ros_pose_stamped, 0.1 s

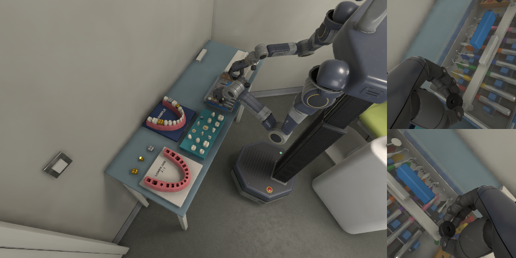R 466 -156 73, -1 1 -100, 97 25 -1, 18, tips 14 31 124, 24 65 125, 6 64 124, -10 41 57, -22 41 52. L 470 68 73, -1 0 -100, -81 59 1, 18, tips 16 -31 124, 23 -63 124, 6 -65 125, -10 -40 58, -21 -41 53. Base. Camera 253 869 1025, 24 -48 -84, -89 -45 0
right_pose: {position: {x: 0.4659, y: -0.1561, z: 0.0725}, orientation: {x: -0.614, y: -0.789, z: 0.000, w: 0.005}}
right_gripper: {position: 0.0182}
right_thumb: {thumb_x: 0.0140, thumb_y: 0.0310, thumb_z: 0.1235}
right_index: {index_x: 0.0236, index_y: 0.0649, index_z: 0.1248}
right_middle: {middle_x: 0.0063, middle_y: 0.0636, middle_z: 0.1241}
right_ring: {ring_x: -0.0097, ring_y: 0.0407, ring_z: 0.0569}
right_little: {little_x: -0.0217, little_y: 0.0411, little_z: 0.0517}
left_pose: {position: {x: 0.4701, y: 0.0684, z: 0.0725}, orientation: {x: 0.455, y: -0.890, z: -0.004, w: 0.003}}
left_gripper: {position: 0.0181}
left_thumb: {thumb_x: 0.0156, thumb_y: -0.0310, thumb_z: 0.1238}
left_index: {index_x: 0.0230, index_y: -0.0634, index_z: 0.1244}
left_middle: {middle_x: 0.0065, middle_y: -0.0647, middle_z: 0.1251}
left_ring: {ring_x: -0.0096, ring_y: -0.0404, ring_z: 0.0581}
left_little: {little_x: -0.0215, little_y: -0.0408, little_z: 0.0527}
base: {forward: 0.0000, left: 0.0000, turn_left: 0.000}

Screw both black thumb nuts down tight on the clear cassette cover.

right_pose: {position: {x: 0.4674, y: -0.1556, z: 0.0727}, orientation: {x: -0.786, y: -0.619, z: 0.000, w: -0.001}}
right_gripper: {position: 0.0036}
right_thumb: {thumb_x: 0.0180, thumb_y: 0.0463, thumb_z: 0.1185}
right_index: {index_x: 0.0226, index_y: 0.0580, index_z: 0.1229}
right_middle: {middle_x: 0.0061, middle_y: 0.0585, middle_z: 0.1223}
right_ring: {ring_x: -0.0097, ring_y: 0.0417, ring_z: 0.0560}
right_little: {little_x: -0.0217, little_y: 0.0421, little_z: 0.0508}
left_pose: {position: {x: 0.4711, y: 0.0684, z: 0.0723}, orientation: {x: 0.228, y: -0.974, z: -0.001, w: -0.001}}
left_gripper: {position: 0.0036}
left_thumb: {thumb_x: 0.0153, thumb_y: -0.0449, thumb_z: 0.1194}
left_index: {index_x: 0.0224, index_y: -0.0588, index_z: 0.1230}
left_middle: {middle_x: 0.0062, middle_y: -0.0562, middle_z: 0.1220}
left_ring: {ring_x: -0.0097, ring_y: -0.0408, ring_z: 0.0573}
left_little: {little_x: -0.0213, little_y: -0.0412, little_z: 0.0516}
